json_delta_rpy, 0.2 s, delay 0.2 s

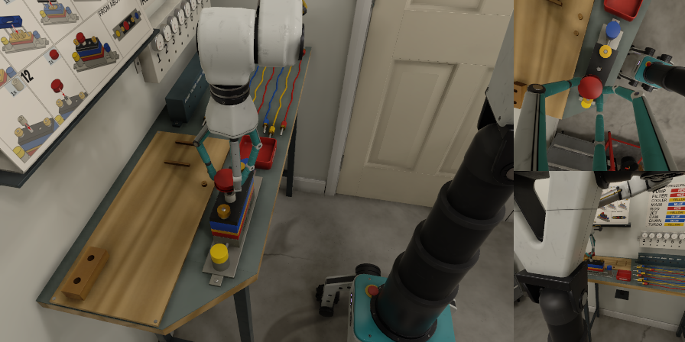R 468 92 147, 3 -1 -100, -98 18 -3, 27, tips 0 -45 201, 6 5 200, -6 5 201. Base. Camera 317 540 663, 16 -68 -72, -98 -21 -3

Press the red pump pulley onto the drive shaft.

{"arm": {"position": {"x": 0.0, "y": -0.3, "z": 0.0}, "grip": 0.07}}
